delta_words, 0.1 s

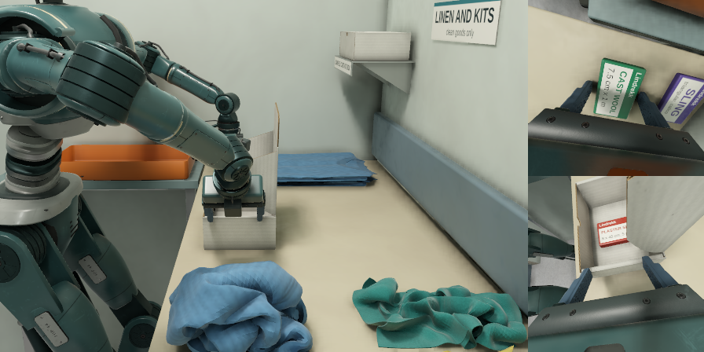R -58 373 979, -1 74 67, 100 -1 3, 90. L -108 439 1549, 1 100 0, -4 0 100, 81. Base. Camera 455, 0 28 96, 100 0 0

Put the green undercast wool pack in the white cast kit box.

R down 10 tipnear 1 open 1 L down 1 tipaway 0 B500500500
